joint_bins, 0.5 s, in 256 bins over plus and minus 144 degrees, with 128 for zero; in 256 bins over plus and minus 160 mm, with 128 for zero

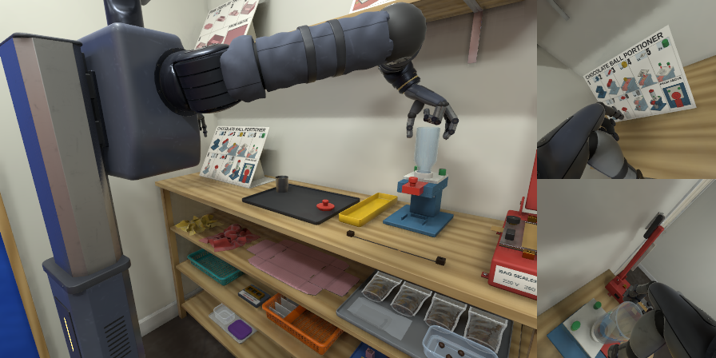R joints 109 56 -111 75 65 -95 100, 591 -516 262, 0 1 -100, 10 -99 -1, 72, tips 15 3 125, 24 90 126, 6 90 126, -9 39 60, -21 39 55. L joints 53 69 -39 130 54 -96 65, 471 319 249, 0 0 -100, -95 -31 0, 72, tips 15 12 123, 15 -105 123, 6 -44 74, -10 -40 66, -21 -39 60. Torso joints 764. Base. Camera -290 -613 348, 77 58 -25, 59 -81 -4

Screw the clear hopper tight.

130 141 129 137 132 151 86 196 128 128 128 128 128 128 128 128 128 128 128 129 128 128 131 128 128 128 128 128 128 128 192 128 128 128 128 128 128 128 128 128 128 128 128 128 128 128 127 128 128 128
